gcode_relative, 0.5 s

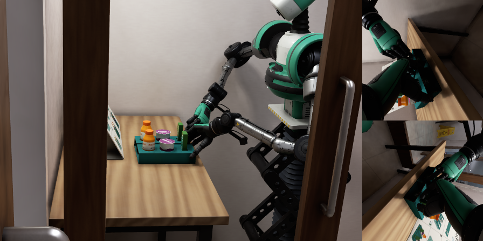R 396 -118 57, 75 -9 -66, -4 98 -17, 6, tips 15 32 124, 15 63 125, 7 44 74, -10 40 66, -22 39 59. L 397 15 35, 67 4 -75, -4 100 1, 79, tips 15 1 125, 21 -92 125, 4 -93 125, -12 -90 121, -28 -90 109. Base. Camera 702 1785 699, -14 -95 -29, -99 13 6

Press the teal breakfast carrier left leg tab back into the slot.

T1 G91 G1 X0.0 Y0.0 Z0.0 A0.0 B0.0 C0.0 S14.5
T2 G91 G1 X0.1 Y0.8 Z-3.0 A3.2 B0.1 C-0.1 S64.5
T2 M100 (thumb) -0.1 2.2 -0.1
